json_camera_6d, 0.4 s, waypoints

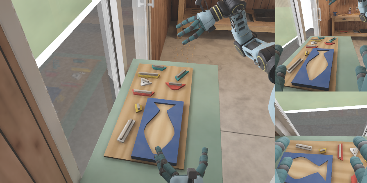R 183 -238 978, -83 44 35, 8 -52 85, 96, tips 19 -56 131, 19 56 132, -19 56 132, -19 -57 132. L 124 183 681, 1 -60 80, 100 2 1, 112, tips 19 66 131, 19 -66 131, -19 -66 131, -19 66 131. Base. Camera 866, -5 -76 -65
{"right": {"position": [0.183, -0.238, 0.978], "rotation": [-0.556, -0.733, -0.392, 0.083, -0.519, 0.851], "gripper": 0.096, "thumb": [0.019, -0.056, 0.131], "index": [0.019, 0.056, 0.132], "middle": [-0.019, 0.056, 0.132], "ring": [-0.019, -0.057, 0.132]}, "left": {"position": [0.124, 0.183, 0.681], "rotation": [0.025, -0.800, -0.599, 1.000, 0.024, 0.009], "gripper": 0.112, "thumb": [0.019, 0.066, 0.131], "index": [0.019, -0.066, 0.131], "middle": [-0.019, -0.066, 0.131], "ring": [-0.019, 0.066, 0.131]}, "base": [0.000, 0.000, 0.000]}

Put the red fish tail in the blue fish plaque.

{"right": {"position": [0.185, -0.216, 1.034], "rotation": [-0.615, -0.695, -0.373, 0.116, -0.547, 0.829], "gripper": 0.066, "thumb": [0.019, -0.039, 0.131], "index": [0.019, 0.040, 0.132], "middle": [-0.019, 0.040, 0.132], "ring": [-0.019, -0.040, 0.132]}, "left": {"position": [0.124, 0.183, 0.681], "rotation": [0.024, -0.801, -0.598, 1.000, 0.023, 0.008], "gripper": 0.112, "thumb": [0.019, 0.066, 0.131], "index": [0.019, -0.066, 0.131], "middle": [-0.019, -0.066, 0.131], "ring": [-0.019, 0.066, 0.131]}, "base": [0.000, 0.000, 0.000]}
